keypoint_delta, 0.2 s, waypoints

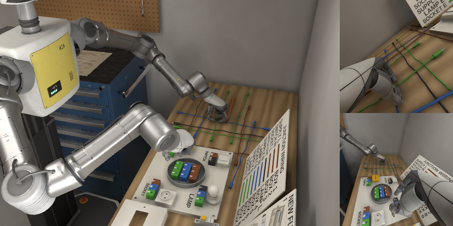R -11 713 828, -22 93 28, 79 0 61, 14, tips 15 30 134, 16 71 136, 7 47 80, -11 43 71. L 202 974 1362, 0 100 0, -95 0 32, 5, tips 17 -35 122, 18 -66 124, 7 -47 80, -11 -43 71. Base. Camera 966, -2 56 83, 100 3 0

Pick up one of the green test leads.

R500500500497500498504500504t500500500i500500500m500499500r500500500 L500501501504501498495501501t501495500i501504500m500500500r500500499 B500500500
